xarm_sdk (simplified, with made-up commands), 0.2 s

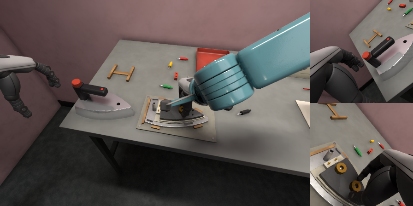R 472 -121 854, -1 0 -100, 100 -7 -1, 15, tips 16 25 124, 16 68 125, 7 43 70. L 480 245 938, 0 0 -100, -96 29 0, 84, tips 15 3 124, 24 -96 125, 7 -97 125. Base. Camera 213 -8 1204, 63 -7 -77, -10 -99 0
right.set_servo_cartesian([472.2, -120.9, 853.5, -179.6, 0.0, 85.8])
right.set_gripper_position(136)
right.move_thumb(15.8, 25.1, 124.2)
right.move_index(15.8, 67.9, 125.5)
right.move_middle(6.7, 43.0, 70.4)
left.set_servo_cartesian([479.7, 244.6, 937.8, -179.9, 0.0, -107.1])
left.set_gripper_position(742)
left.move_thumb(15.3, 2.6, 124.4)
left.move_index(23.6, -95.8, 125.1)
left.move_middle(6.6, -96.6, 125.4)
base.move(0.0, 0.0, 0.0)

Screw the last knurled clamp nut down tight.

right.set_servo_cartesian([473.0, -122.4, 852.8, -179.7, -0.2, 113.2])
right.set_gripper_position(138)
right.move_thumb(14.8, 25.0, 124.2)
right.move_index(15.2, 67.9, 125.0)
right.move_middle(6.7, 43.2, 73.3)
left.set_servo_cartesian([479.7, 244.5, 937.8, -179.9, 0.1, -107.0])
left.set_gripper_position(743)
left.move_thumb(15.2, 3.3, 124.5)
left.move_index(23.7, -95.9, 125.1)
left.move_middle(6.5, -96.8, 125.1)
base.move(-0.1, -0.1, 0.0)
